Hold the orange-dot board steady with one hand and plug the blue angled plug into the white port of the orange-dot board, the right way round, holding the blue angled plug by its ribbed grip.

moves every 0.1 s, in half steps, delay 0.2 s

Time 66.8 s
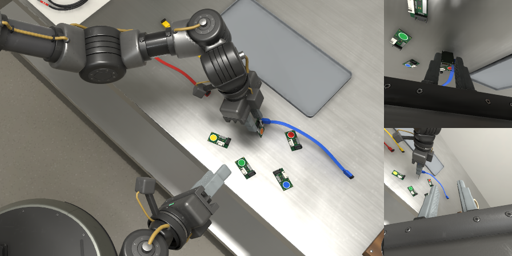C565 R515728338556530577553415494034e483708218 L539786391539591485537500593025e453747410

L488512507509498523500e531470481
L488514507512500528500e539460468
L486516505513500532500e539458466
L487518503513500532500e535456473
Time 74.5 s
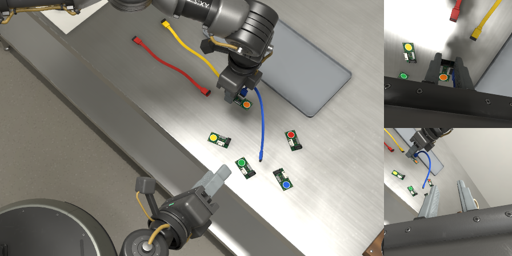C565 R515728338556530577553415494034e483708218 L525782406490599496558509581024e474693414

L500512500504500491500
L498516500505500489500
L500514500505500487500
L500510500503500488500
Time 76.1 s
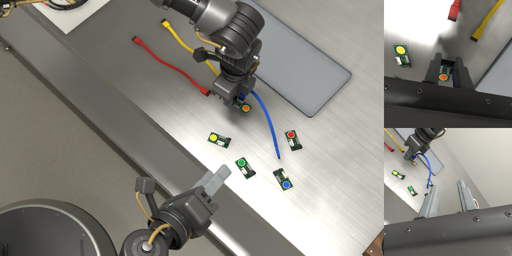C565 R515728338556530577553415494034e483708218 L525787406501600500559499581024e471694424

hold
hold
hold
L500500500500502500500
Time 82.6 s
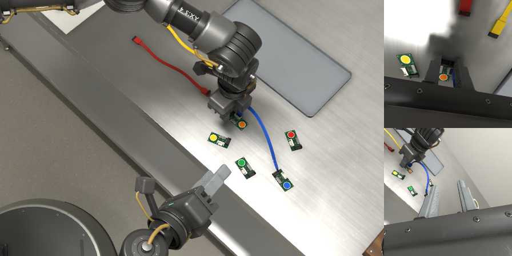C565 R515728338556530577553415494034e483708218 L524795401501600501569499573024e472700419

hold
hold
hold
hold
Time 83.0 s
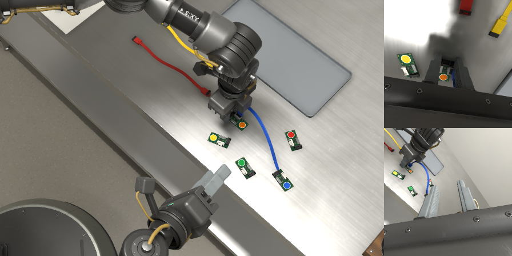C565 R515728338556530577553415494034e483708218 L524795400501600501569499573024e472700419

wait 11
L500502500500500500510
L500502500500500500509
hold
hold
hold
hold
hold
hold
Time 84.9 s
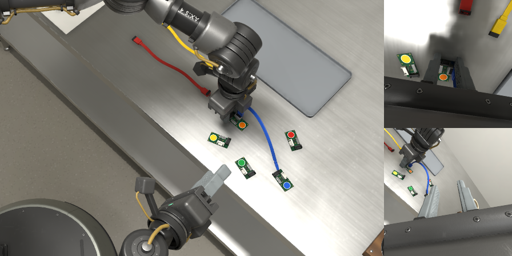C565 R515728338556530577553415494034e483708218 L524795400501600501569499573033e472700419

hold
hold
hold
hold
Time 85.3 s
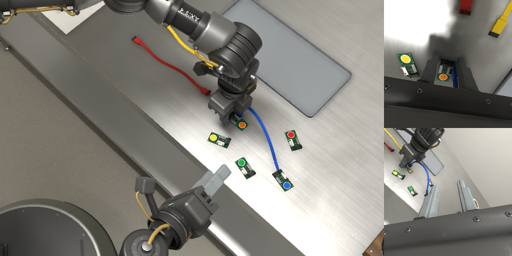C565 R515728338556530577553415494034e483708218 L524795400501600501569499573033e472700419

hold
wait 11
L498498501
L493494504
L487486509
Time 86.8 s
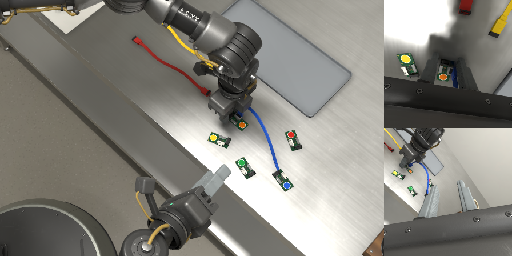C565 R515728338556530577553415494034e483708218 L524795400501600501569499573033e472700419

L483476512500500500511
L473462516e487468546
L465452518e483460555
L455438518e476454564
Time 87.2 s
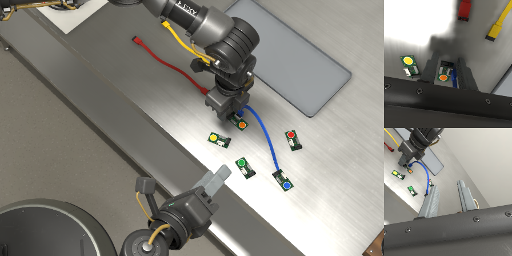C565 R515728338556530577553415494034e483708218 L523793401501600501569499573033e471698424

L445428516e474438564
L439420512e471424561
L440422510e469418550
L451440507e476438533
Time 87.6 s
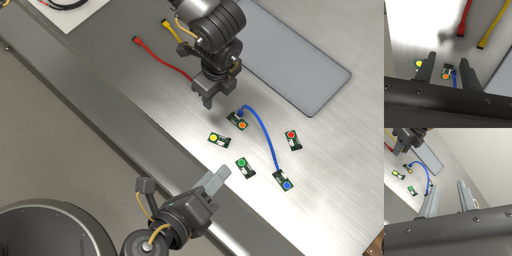C565 R515728338556530577553415494034e483709218 L514781405501600501569498573044e466688436

L466460504e483460521
L485480501
hold
L498500500
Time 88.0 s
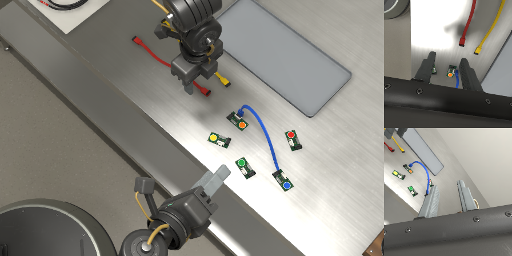C565 R514728338556530577553415494034e483709218 L505769407502600501569498573044e461676443

hold
hold
hold
hold
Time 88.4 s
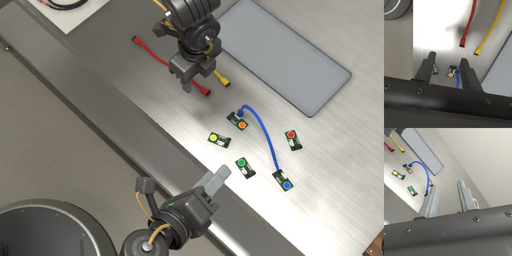C565 R515728338556530577553415494034e483708218 L503768407501600501569499573044e461675444

hold
hold
hold
hold
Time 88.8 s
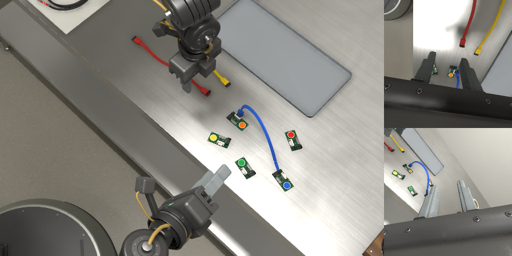C565 R515728338556530577553415494034e483708218 L503767407501600501569499573044e461675444

done
